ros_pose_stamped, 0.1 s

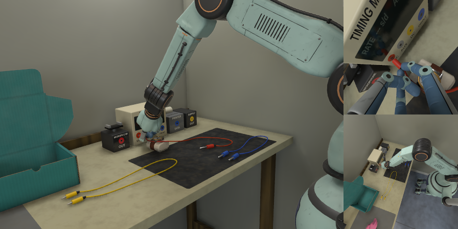R 692 2 49, 65 -20 -74, -76 -9 -64, 16, tips 0 28 102, 9 4 145, -8 5 145. Base. Camera -154 630 391, 71 -66 -24, -69 -73 -5
pose: {position: {x: 0.6917, y: 0.0021, z: 0.0491}, orientation: {x: -0.665, y: 0.652, z: -0.324, w: 0.166}}
gripper: {position: 0.0156}
thumb: {thumb_x: 0.0000, thumb_y: 0.0279, thumb_z: 0.1022}
index: {index_x: 0.0092, index_y: 0.0040, index_z: 0.1449}
middle: {middle_x: -0.0082, middle_y: 0.0048, middle_z: 0.1449}
base: {forward: 0.0000, left: 0.0000, turn_left: 0.000}

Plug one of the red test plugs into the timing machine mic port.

pose: {position: {x: 0.7030, y: 0.0021, z: 0.0511}, orientation: {x: -0.665, y: 0.652, z: -0.324, w: 0.167}}
gripper: {position: 0.0024}
thumb: {thumb_x: 0.0000, thumb_y: 0.0277, thumb_z: 0.1009}
index: {index_x: 0.0023, index_y: 0.0024, index_z: 0.1418}
middle: {middle_x: -0.0019, middle_y: 0.0011, middle_z: 0.1411}
base: {forward: 0.0000, left: -0.0002, turn_left: 0.000}
